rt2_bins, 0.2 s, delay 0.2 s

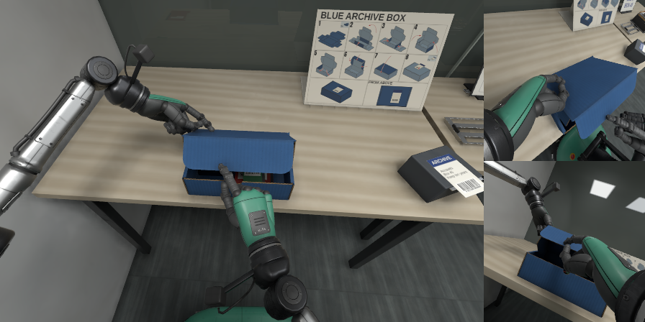R 380 28 861, 70 39 -59, 64 3 77, 0, tips 32 78 95, 29 110 121, 5 41 64, -10 38 59, -22 38 55. L 502 113 905, -53 -53 -66, -85 37 38, 0, tips 32 -78 94, 29 -110 121, 6 -40 64, -10 -38 59, -22 -37 54. Base. Head 0 45. Camera 132 1 1295, 62 0 -79, 0 -100 0

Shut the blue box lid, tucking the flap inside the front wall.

0 135 127 125 128 128 128 255 128 128 128 128 128 128 128 128 128 128 128 128 128 128 128 128 128 128 128 128 128 255 128 128 128 128 128 128 128 128 128 128 128 128 128 128 128 128 128 128 128 128
